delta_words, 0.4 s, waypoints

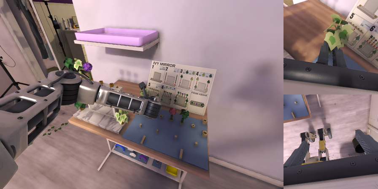R 405 103 129, 0 100 0, 93 0 -36, 110. L 7 387 514, -14 44 89, 99 1 15, 11. Base. Head 21 35. Camera 516, 0 57 82, 100 0 0

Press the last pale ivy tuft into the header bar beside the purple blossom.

R right 0 L left 30 up 90 near 23 ccw 1 close 4 B500500500 E500500
